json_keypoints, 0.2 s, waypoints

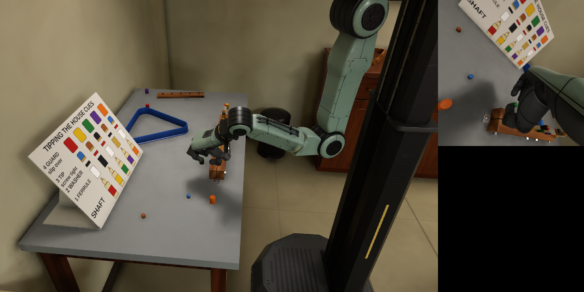R 494 34 86, -6 -31 -95, 96 -29 3, 11, tips 22 35 129, 23 78 131, 8 52 89, -14 49 79. Base. Camera 389 950 767, 6 -83 -55, -100 -7 1
{"arm": {"points": [501.7, 70.8, 200.2, 479.3, 38.8, 85.7, 509.2, 29.7, 86.6], "thumb": [21.6, 34.7, 129.1], "index": [23.2, 78.2, 130.6], "middle": [7.5, 52.1, 89.3], "ring": [-13.5, 48.6, 79.5]}, "base": [0.0, 0.0, 0.000]}

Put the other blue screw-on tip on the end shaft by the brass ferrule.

{"arm": {"points": [521.6, 91.6, 175.9, 504.7, 78.2, 56.9, 534.4, 68.4, 57.8], "thumb": [21.7, 34.8, 129.1], "index": [23.3, 78.1, 129.9], "middle": [7.4, 52.1, 89.4], "ring": [-13.5, 48.6, 79.6]}}
